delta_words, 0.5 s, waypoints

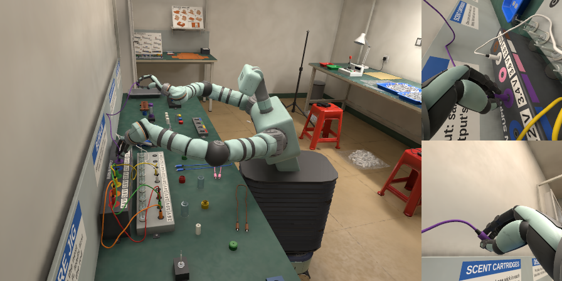R -329 394 1362, -96 25 -14, -28 -82 49, 7, tips 12 28 105, 20 47 105, 5 47 105. L -348 602 1028, -44 89 -13, 53 14 -84, 4, tips 12 -30 104, 20 -46 105, 5 -48 106. Base. Camera 747, 2 45 89, 100 -5 0

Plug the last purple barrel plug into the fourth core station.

R left 1 down 1 tipaway 0 close 7t503518493i498492497m500492496 L left 4 down 6 away 2 tipnear 5 tipright 6 close 4t503487496i498507497m500506498 B500500501
